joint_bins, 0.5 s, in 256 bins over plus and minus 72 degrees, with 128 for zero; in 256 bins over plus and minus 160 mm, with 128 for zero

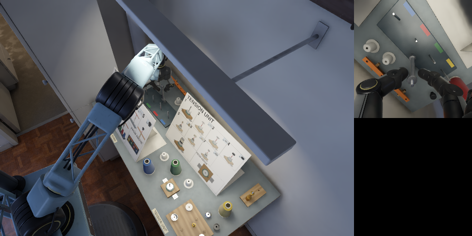R joints -13 52 39 77 -34 63 -91, 714 463 958, 0 0 -100, -84 54 0, 19, tips 0 -22 175, 30 124 157, 0 20 178, -30 125 157. Torso joints 491. Base. Camera 419 -375 1982, 23 51 -83, 90 -44 -2

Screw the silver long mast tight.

133 132 138 128 119 131 79 26 128 129 129 128 128 128 128 125 128 128 128 128 128 128 128 128
